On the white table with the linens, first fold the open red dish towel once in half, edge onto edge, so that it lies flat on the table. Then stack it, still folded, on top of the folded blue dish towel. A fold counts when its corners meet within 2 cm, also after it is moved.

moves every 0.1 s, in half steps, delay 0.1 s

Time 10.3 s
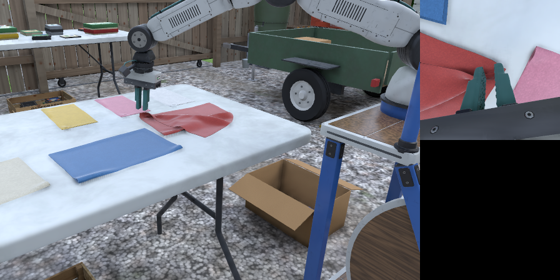C523 R448594531492600504408491539014

R560488459498538497500
R559490458498538497500
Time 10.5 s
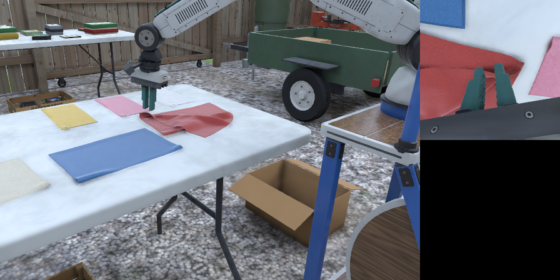C523 R454593527493600503415492552026

R559492458496536498500
R560494459496536498500
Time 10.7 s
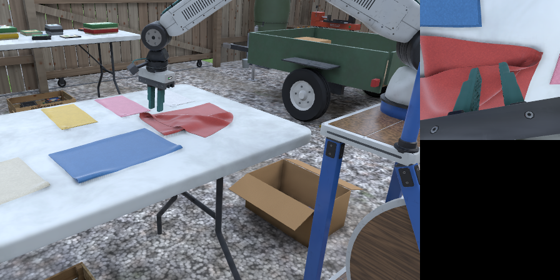C523 R461592522494600504423493564026

R560498459496538498500
R560500459498538497500
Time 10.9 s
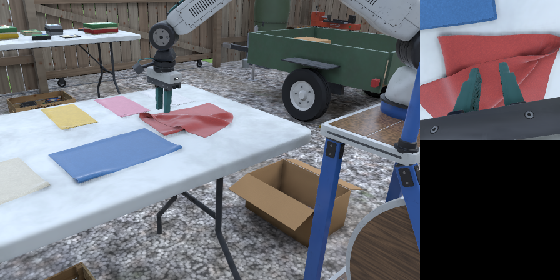C523 R467591518495600503433494574026

R560500459498538497500
R559502458496538498500
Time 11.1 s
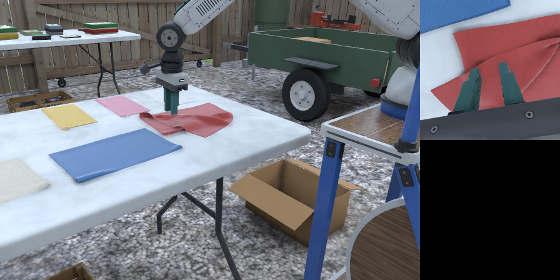C523 R474591513497600503444496583026

R559506458496536498500
R560508459498536497500
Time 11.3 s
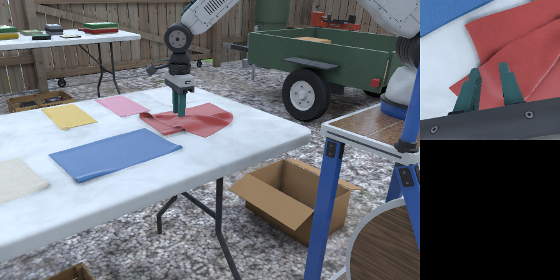C523 R481592508498600502457497590026

R558510460498538497500
R554516462496532498500
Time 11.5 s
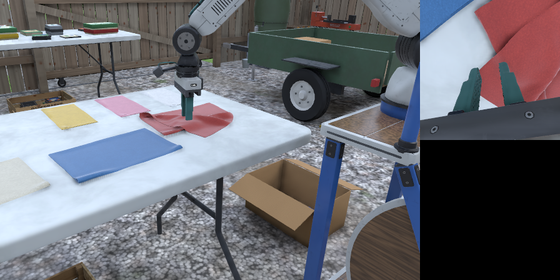C523 R487593504499600502470498595026

R546522467497524499500
R532516480499516498500
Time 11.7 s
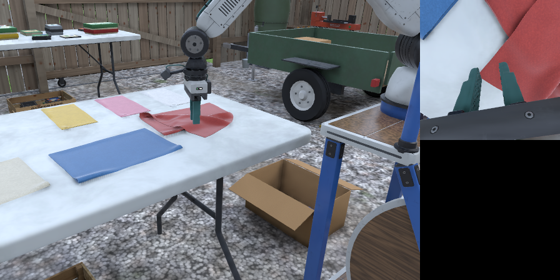C523 R493595500500600501481499598026

R515506489
hold
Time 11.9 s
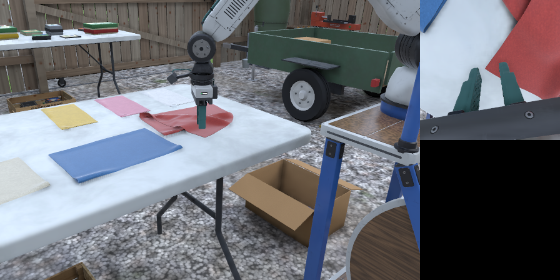C523 R496596498500600500486500599026

hold
R501502502
